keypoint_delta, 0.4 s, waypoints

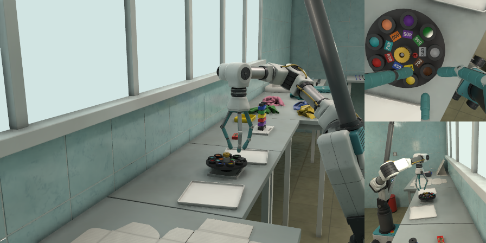R 210 425 1473, 0 100 -1, 85 0 -52, 44, tips 0 -29 199, 25 14 200, -24 14 200. Base. Camera 1361, 0 21 98, 100 2 0

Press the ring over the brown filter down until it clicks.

R482445516484500510517500489t500491500i509506500m491506500
